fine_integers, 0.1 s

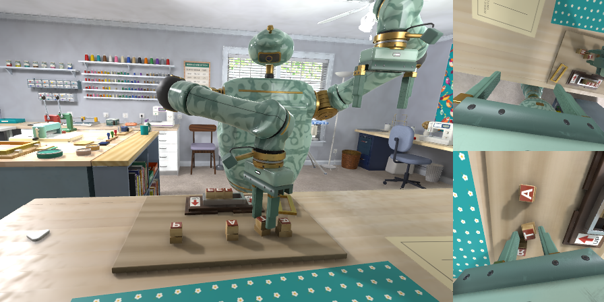R 540 -134 49, 0 0 -100, -93 -36 0, 40. L 465 159 302, -1 0 -100, 0 -100 0, 110. Base. Camera 994 -276 301, -97 12 -22, 11 99 3
53995,-13438,4912,25882,-17753,63,3975,46451,15872,30243,-31377,-25,84,11000,0,0,0

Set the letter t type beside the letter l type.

53909,-13445,4357,25890,-17753,80,3975,46435,15881,30251,-31376,-25,79,11000,-7,-1,0
